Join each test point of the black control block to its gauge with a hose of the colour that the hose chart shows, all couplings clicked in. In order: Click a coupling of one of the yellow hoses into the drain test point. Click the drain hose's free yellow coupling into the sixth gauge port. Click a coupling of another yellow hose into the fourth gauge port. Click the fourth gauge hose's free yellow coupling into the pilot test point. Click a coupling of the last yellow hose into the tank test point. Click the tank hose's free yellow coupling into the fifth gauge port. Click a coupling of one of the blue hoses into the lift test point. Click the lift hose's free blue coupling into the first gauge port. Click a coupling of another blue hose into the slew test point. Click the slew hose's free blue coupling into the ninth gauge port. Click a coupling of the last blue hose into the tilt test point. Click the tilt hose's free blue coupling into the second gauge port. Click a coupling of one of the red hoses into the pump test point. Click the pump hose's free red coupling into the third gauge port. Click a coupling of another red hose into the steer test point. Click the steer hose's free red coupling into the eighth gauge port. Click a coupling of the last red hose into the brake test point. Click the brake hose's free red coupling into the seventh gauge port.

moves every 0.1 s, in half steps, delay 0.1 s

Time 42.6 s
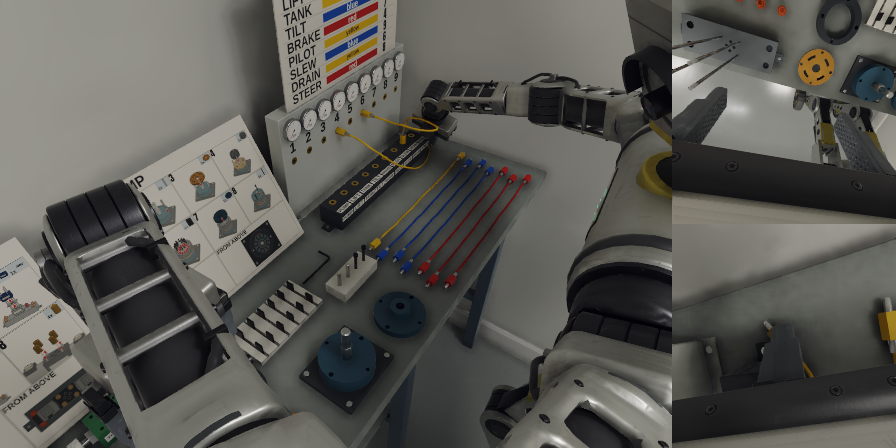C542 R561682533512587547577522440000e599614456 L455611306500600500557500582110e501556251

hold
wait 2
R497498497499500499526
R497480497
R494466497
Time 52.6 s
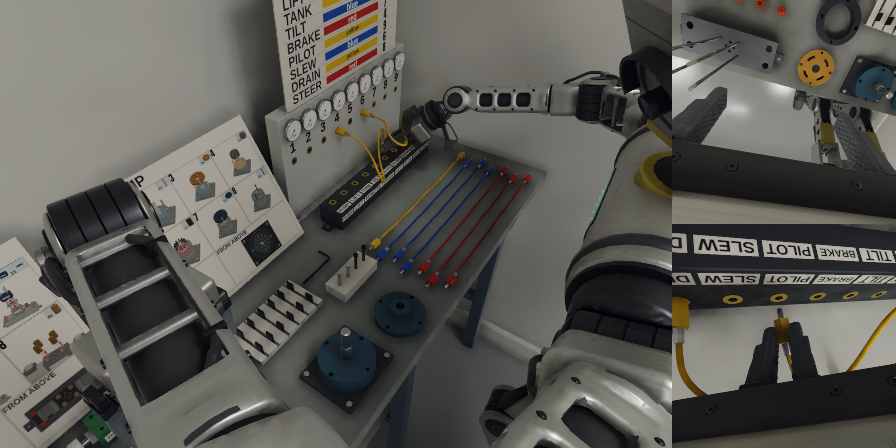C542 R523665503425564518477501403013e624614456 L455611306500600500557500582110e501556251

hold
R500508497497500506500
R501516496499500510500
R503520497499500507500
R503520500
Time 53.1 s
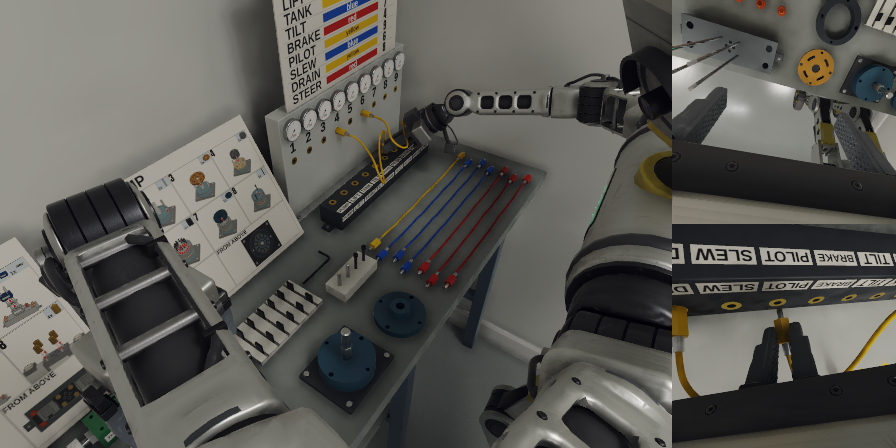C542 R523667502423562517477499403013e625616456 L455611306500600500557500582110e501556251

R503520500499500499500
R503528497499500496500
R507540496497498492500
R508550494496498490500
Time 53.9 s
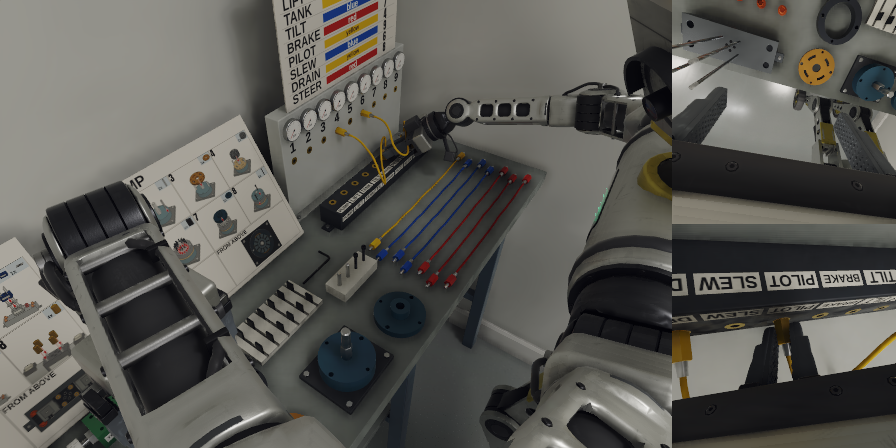C542 R523671502422560517477499403013e623619455 L455611305500600500557500582110e501556251

R508540494494498489500
R504520496497498494500
R501506499499500496500
R499496499499500499500
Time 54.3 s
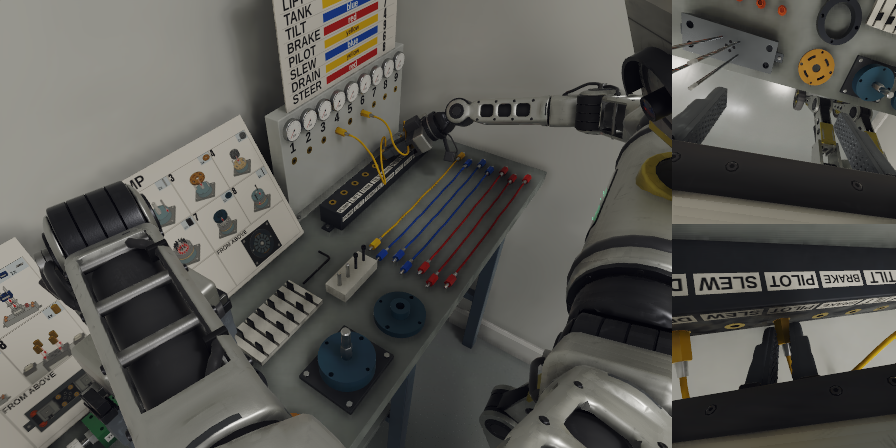C542 R523671502422560517478499403013e624619455 L455611306500600500557500582110e501556251

R499494499
hold
hold
R501494499499500501510
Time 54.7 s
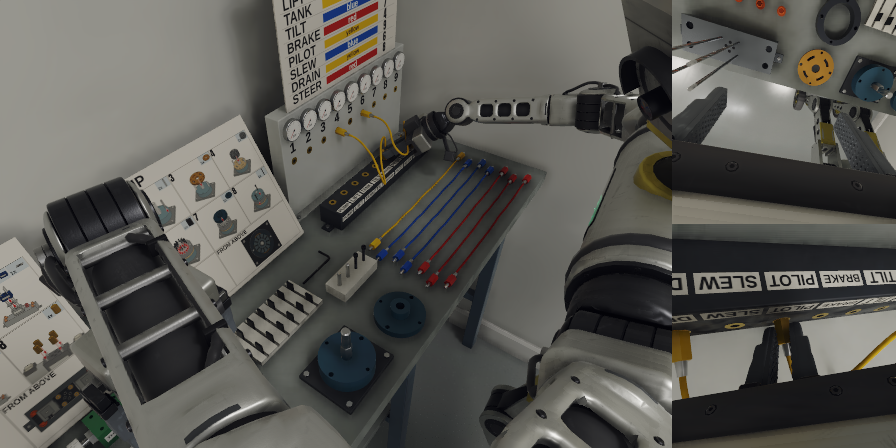C542 R523671502422561517477499403013e624618455 L455611306500600500557500582110e501556251

R508492497500500500509
R523480494497500492500
R534470491494498480500
R534458491493498465500
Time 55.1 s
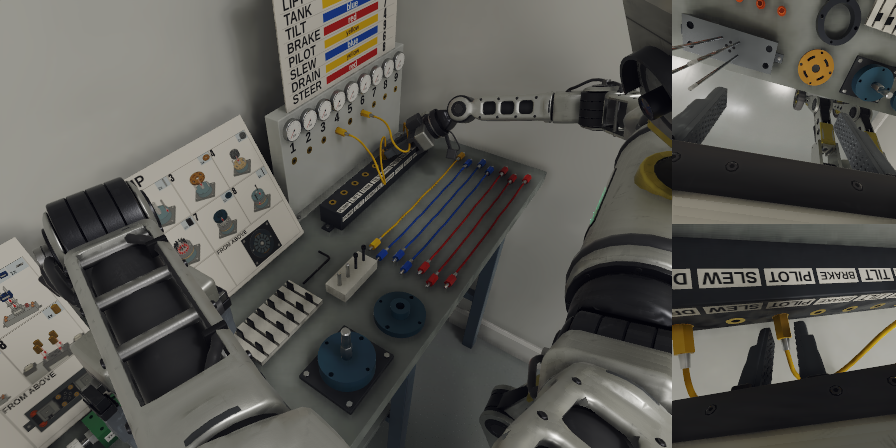C542 R525669502424562517477499403022e626616455 L455610306500600500557500582110e501556251

R531452491490500451500e477450520
R540438494487500445500e473450516
R554422491488500449500
R568412486491500458500
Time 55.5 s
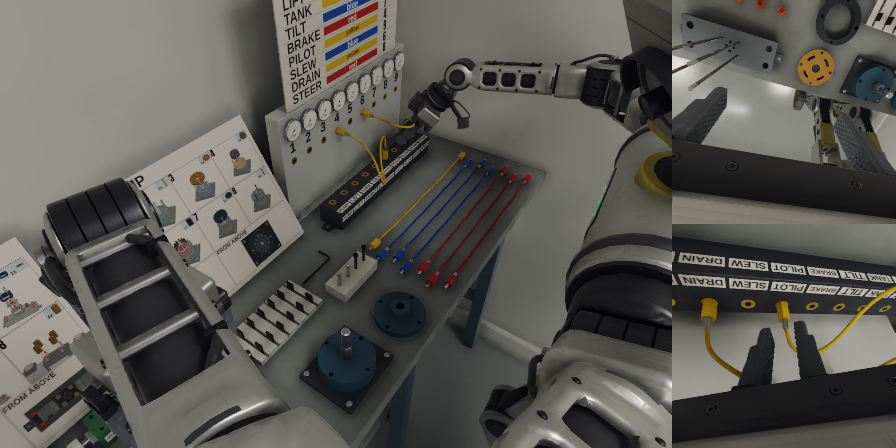C542 R533658500448584511477499403022e625606459 L455611306500600500557500582110e501556251

R573406480494498472500
R572410470496494487500
R562420454497486500500
R528454426497470514500
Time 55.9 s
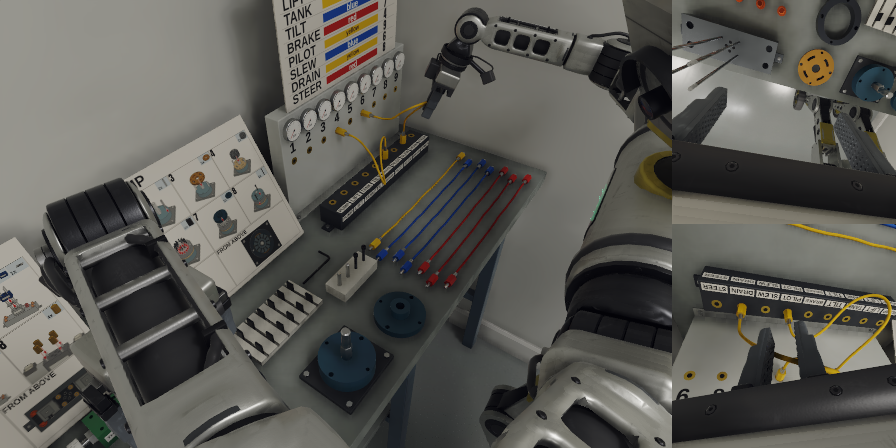C542 R548638496467594507478499402022e630597459 L455611306500600500557500582110e501556251

R493492400497458523500
R467518388499452527500
R457528387502450527500
R457532387502450524500
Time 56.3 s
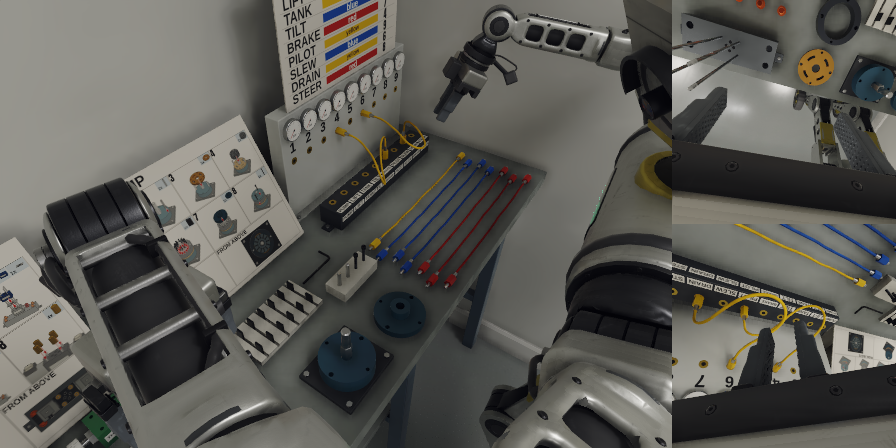C542 R549634477454588496506498400022e642594456 L455611306500600500557500582110e501556251

R457532387500452520500
R454532387500452514500e473514510
R456532388499450510500e456524513
R456532391497450506500e443534514
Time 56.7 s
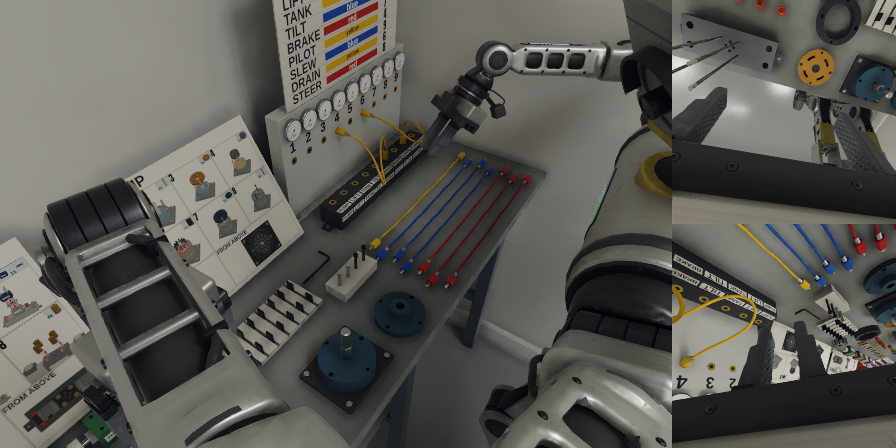C542 R540641452446581478541502409022e641597456 L455611306500600500557500582110e501556251

R460542396494452500500e431540513
R463556404494456500500
R467574420493462501500
R476594448494476503500
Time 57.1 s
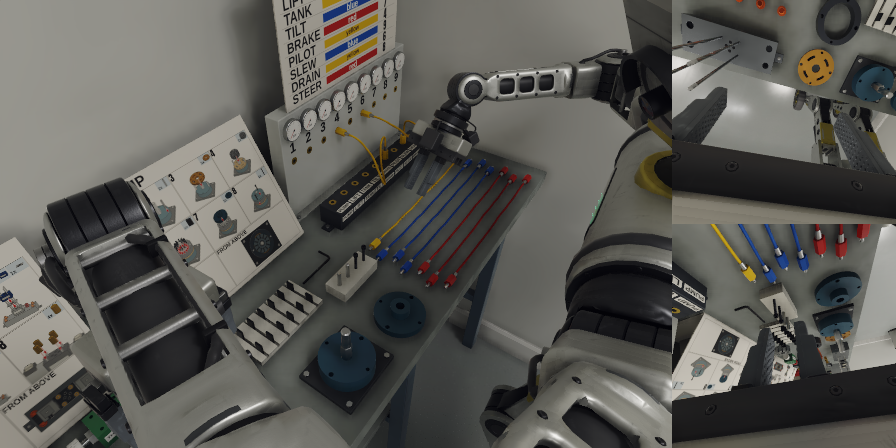C542 R530650429456579457571501429022e626605458 L455611306500600500557500582110e501556251

R477602480497488503500
R462582516
R442550541
R438526548
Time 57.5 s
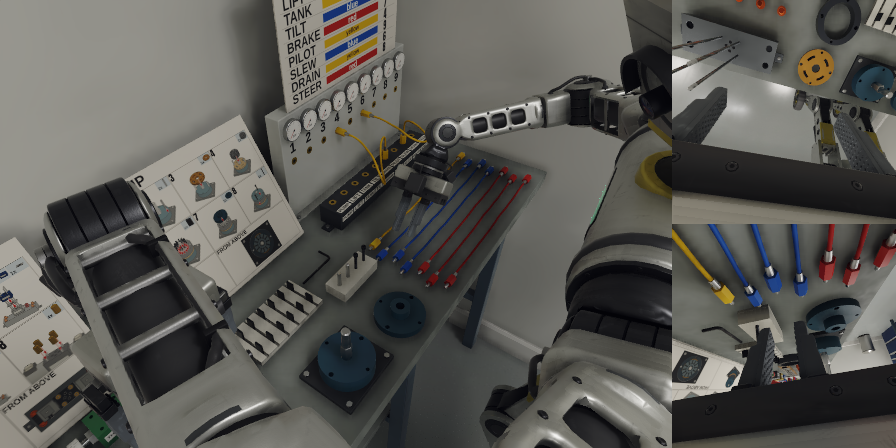C542 R524670424461577450579500439022e616616456 L455611306500600500557500582110e501556251

R445514544e443506495
R468506527
hold
hold
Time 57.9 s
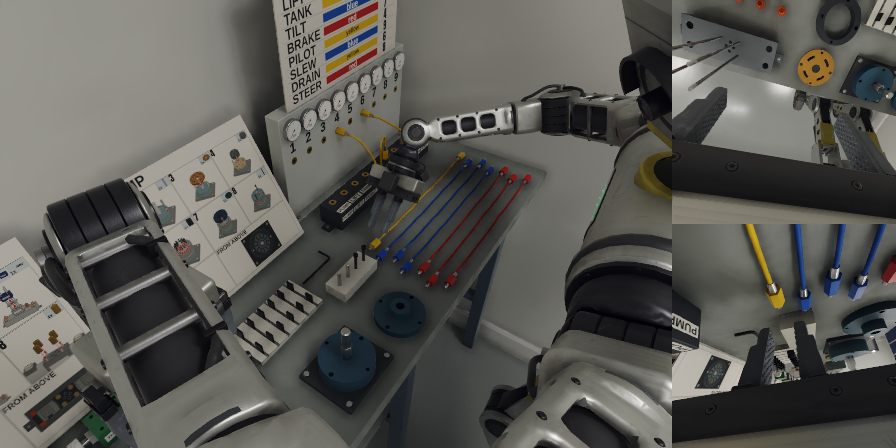C542 R513674433461577450579500439022e605619455 L455611306500600500557500582110e501556251

hold
R501522501
R500544503
R501544501
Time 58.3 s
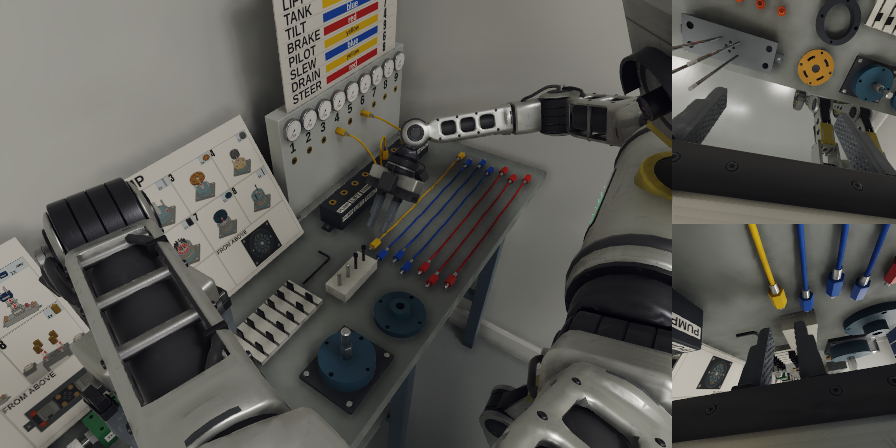C542 R513675433461577450579500439022e605619454 L455611306500600500557500582110e501556251

R500532500
R500524500
R500520500
R500512503
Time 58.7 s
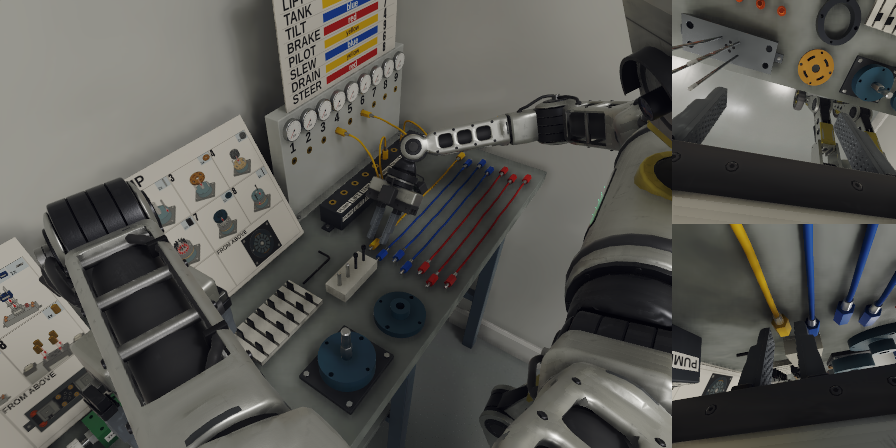C542 R513683433461577450579500439022e604623453 L455611306500600500557500582110e501556251

R500504500
hold
hold
R500500500499500499478
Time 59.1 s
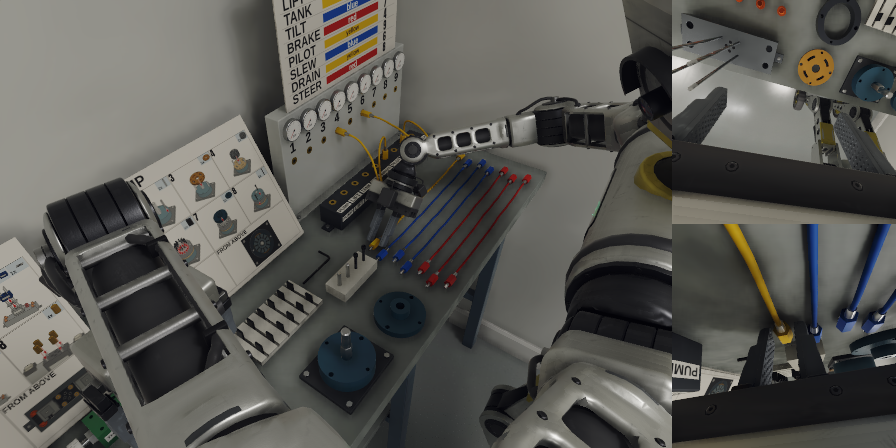C542 R513685433461577450579500439022e604624452 L455611306500600500557500582110e501556251

hold
hold
hold
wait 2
R508474494501500501500
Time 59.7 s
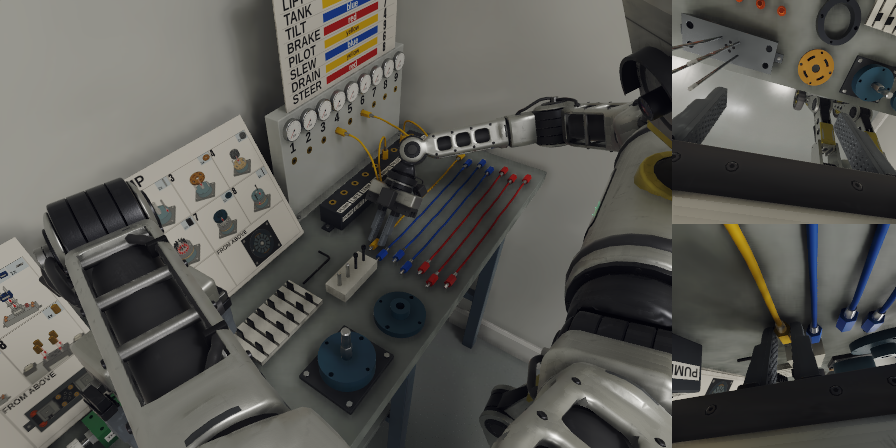C542 R513685433461577450579500439015e603624452 L455611306500600500557500582110e501556251

R520446486504498501500
R547434470513494501500
R566438459523490503500
R561452476537480503500
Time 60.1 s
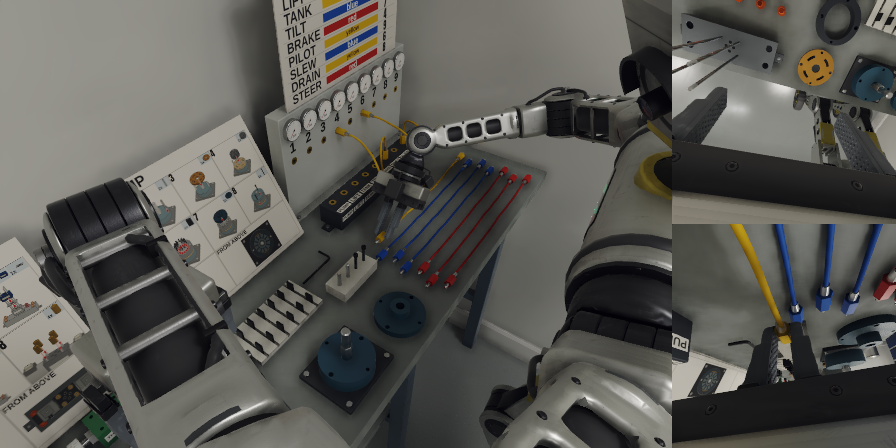C542 R518676430461579453580503440015e610619455 L455611306500600500557500582110e501556251

R540466500548472500500
R520478520554468497500e490468510
R511486531555468496500e480472509
R504492535552468493500
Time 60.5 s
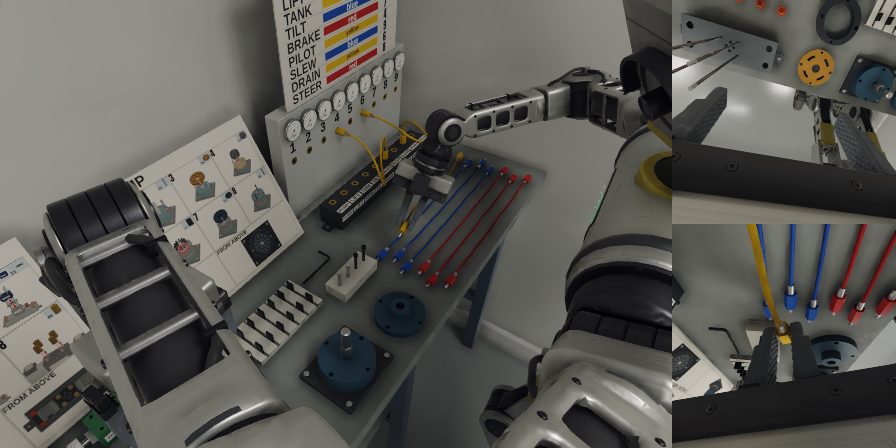C542 R527667428467591475589521460015e615611458 L455611306500600500557500582110e501556251

R499494538552466490500
R492494542552466490500
R485494547551466488500
R475494551552468487500
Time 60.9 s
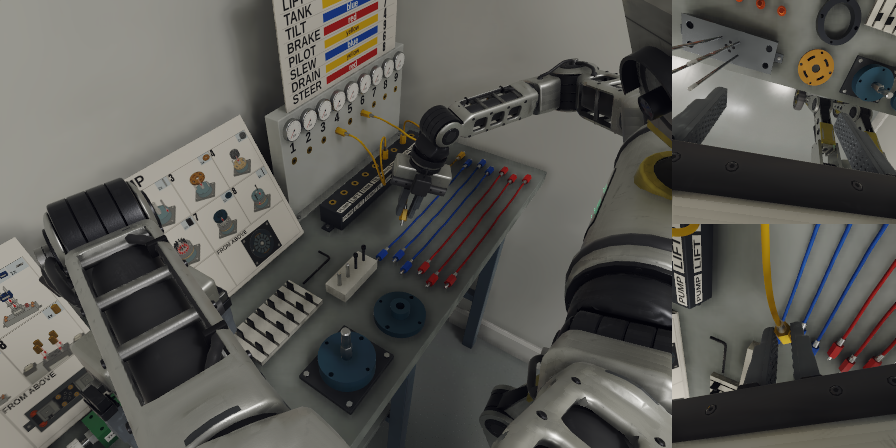C542 R527666437476597506597524493015e608607459 L455611306500600500557500582110e501556251

R462494558554468488500
R447496568554470491500
R435496574552474493500
R437498575548480497500
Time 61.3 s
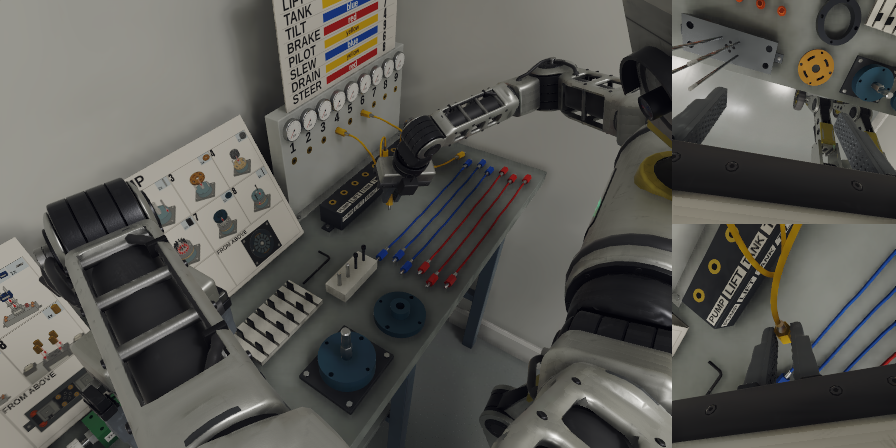C542 R519665450479590538596512525015e596606457 L455611306500600500557500582110e501556251

R445500572542486500500
R458500568534492503500e473498490
R466502562527496507500e482498493
R473504558521498510500
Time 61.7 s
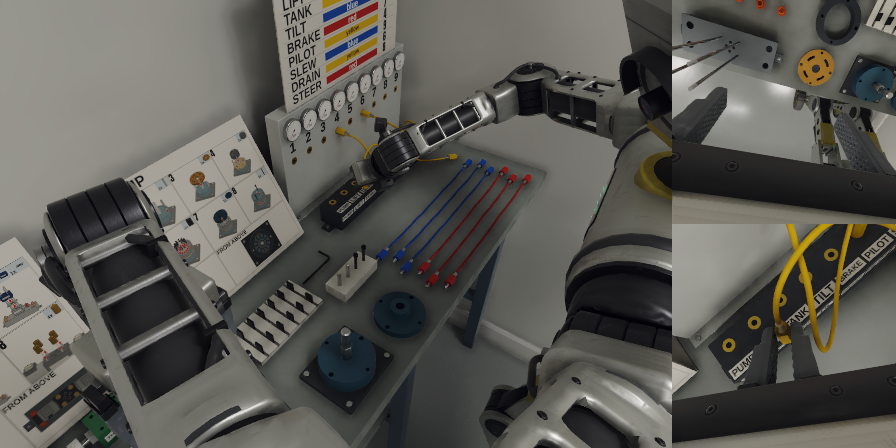C542 R507664465475574562593500537015e587606454 L455611306500600500557500582110e501556251

R479504550518500510500
R489502531511500506500
hold
hold
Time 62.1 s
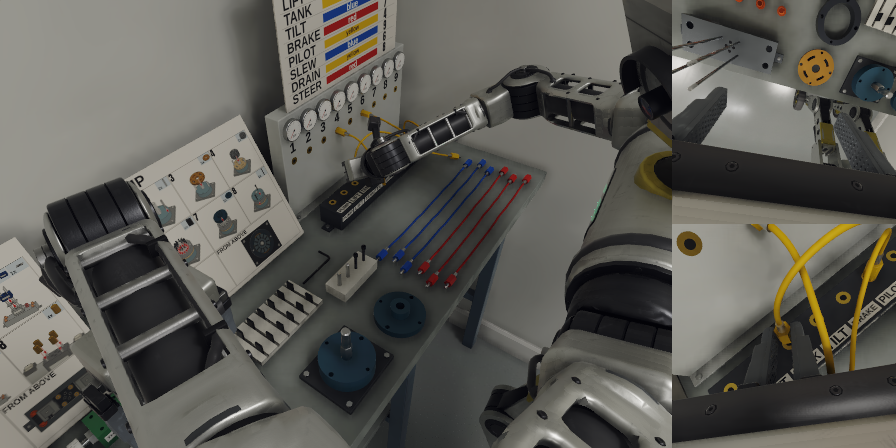C542 R503665476471563572593500538015e585607453 L455611306500600500557500582110e501556251

hold
hold
R499508499
R499516499501500499500
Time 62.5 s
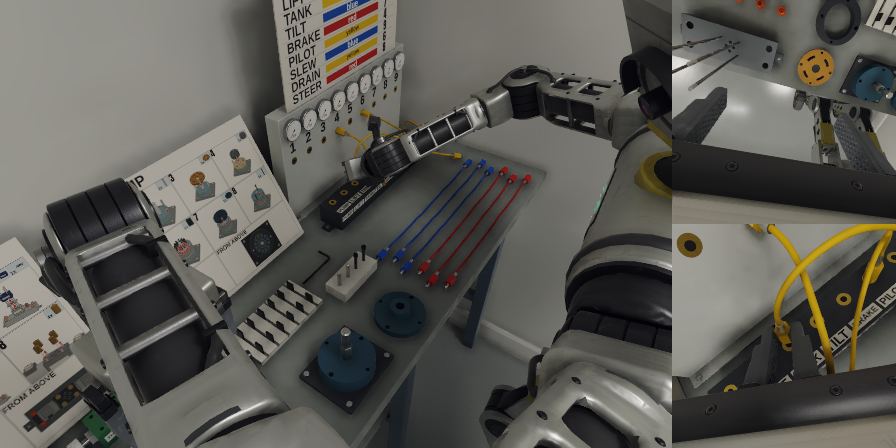C542 R503665476470563572593500538015e585607453 L455611306500600500557500582110e501556251

R500520497
R501520499
R503522500499500499500
R504524499497500497500
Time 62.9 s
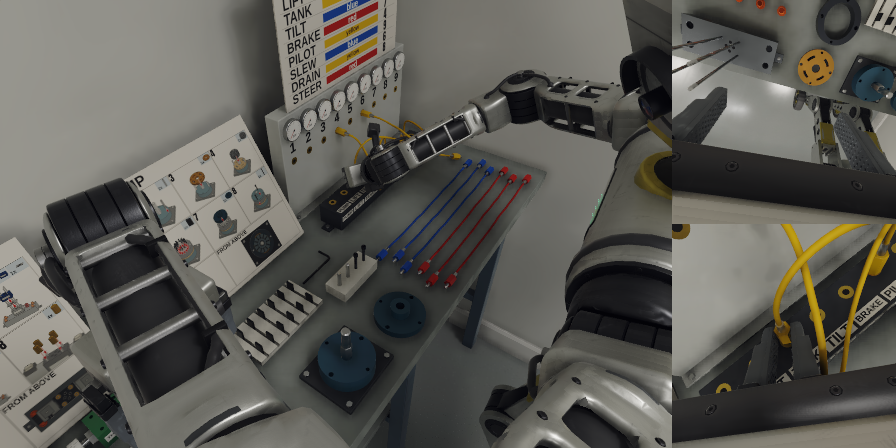C542 R503669476471563572593499538015e584609452 L455611306500600500557500582110e501556251

R506532497494500494500
R507540496491500494500
R508548494490500493500
R508548494
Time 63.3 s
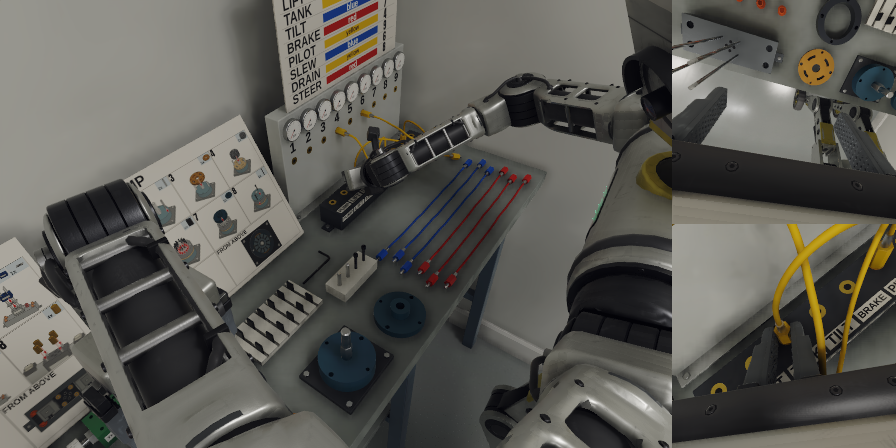C542 R503671476471563572593500538015e584610452 L455611306500600500557500582110e501556251

R510550496
R510548496
R507534496491500494500
R503518497496500496500
